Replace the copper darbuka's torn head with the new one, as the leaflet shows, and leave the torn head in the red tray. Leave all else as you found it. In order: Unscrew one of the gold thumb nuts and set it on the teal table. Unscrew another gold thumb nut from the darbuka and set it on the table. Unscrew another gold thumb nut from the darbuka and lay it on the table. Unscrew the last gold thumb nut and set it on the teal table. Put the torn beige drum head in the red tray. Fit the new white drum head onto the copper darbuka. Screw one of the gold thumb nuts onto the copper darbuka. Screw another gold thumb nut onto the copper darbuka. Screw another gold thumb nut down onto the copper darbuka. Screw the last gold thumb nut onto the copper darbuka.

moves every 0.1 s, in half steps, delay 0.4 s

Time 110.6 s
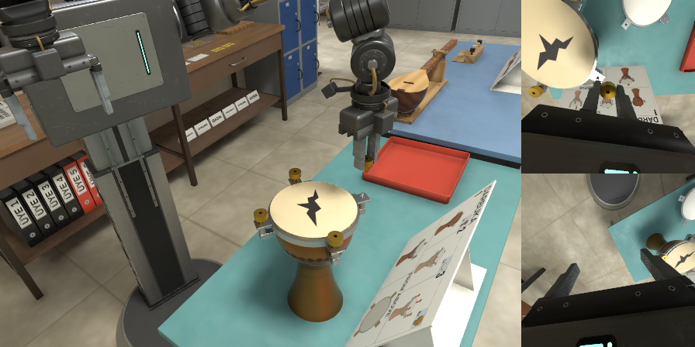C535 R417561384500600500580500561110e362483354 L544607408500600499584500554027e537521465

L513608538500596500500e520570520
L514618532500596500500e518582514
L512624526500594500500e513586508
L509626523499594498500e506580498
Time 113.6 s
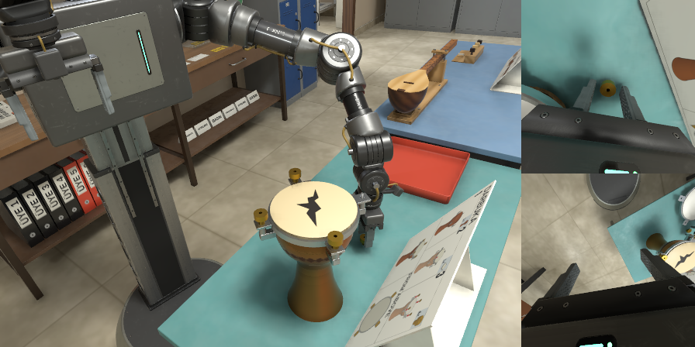C535 R418561384500600500580500561110e362483354 L554688434500600500510500400044e540575474

L500364500501582502500e515400524
L497362500501592502500e509408528
L497362500503598500500e503414528
L496368498503600500500e496414515
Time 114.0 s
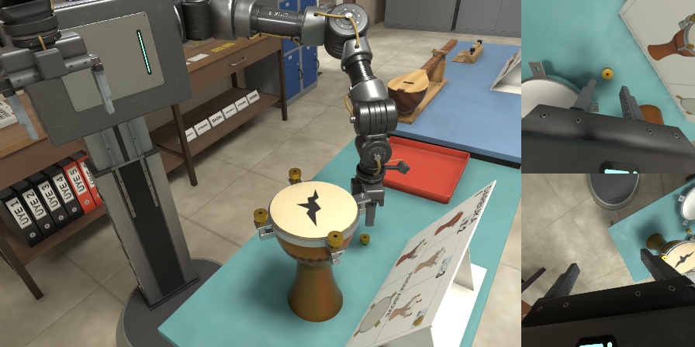C535 R418561384500600500580500561110e362483354 L555667434500600499491499400044e545561481

L486376491503602500500e492416509
L476384481501602502500e486420495
L461400471501602502500e483428483
L450416462500602500500e480436473
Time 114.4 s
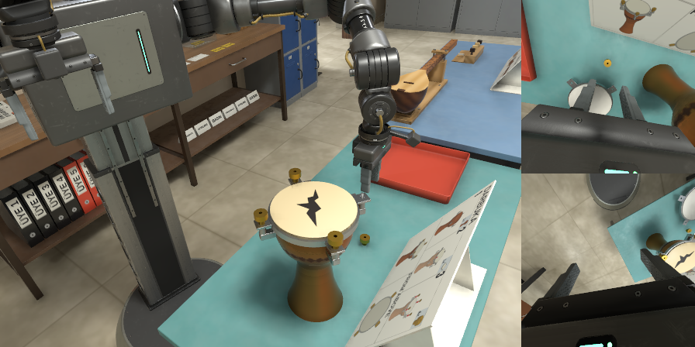C535 R418561384500600500580500561110e362483354 L554639434500600500433500426044e547541486

L436434453500602500500e476444461
L425448446500602500500
L413464435501602502500
L402478428503600500500
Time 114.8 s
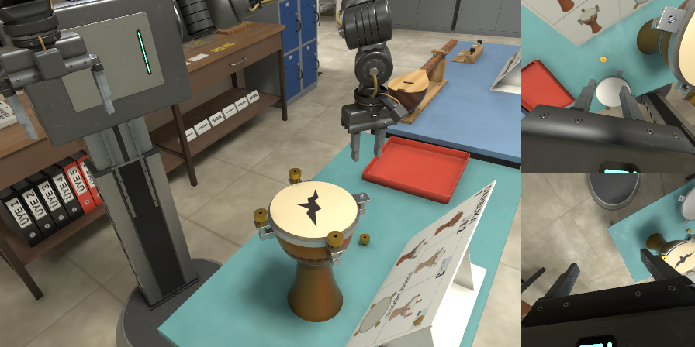C535 R418561384500600500580500561110e362483354 L548617430500600500401500488044e545525487

L396490423502598499500
L391496419500596500500e450478405
L391500419500596503500e442480404
L390500422501594502500
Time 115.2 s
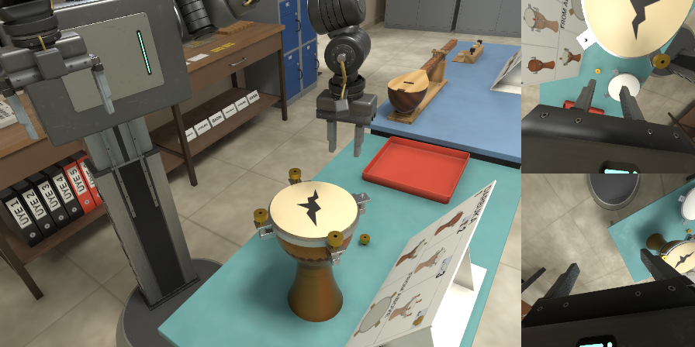C535 R418561384500600500580500561110e362483354 L533607418500600500417500556044e540515477

L391500423500594500500
L396500423498590501500
L414508437498574501500
L436520453500556500500
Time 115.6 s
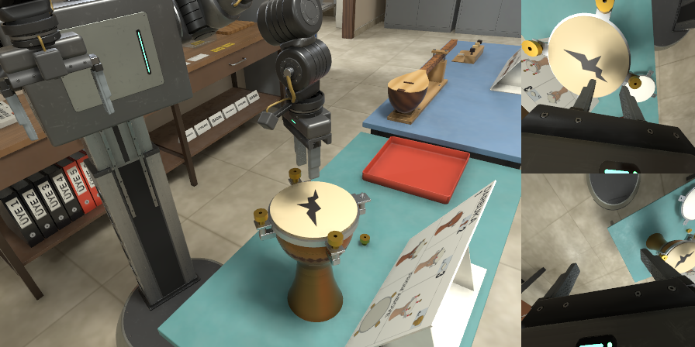C535 R418561384500600500580500561110e362483354 L511607402500600501471499596044e529511458

L464532474500532500500
L487538489498514501500
L500526500498502501500
L501510502
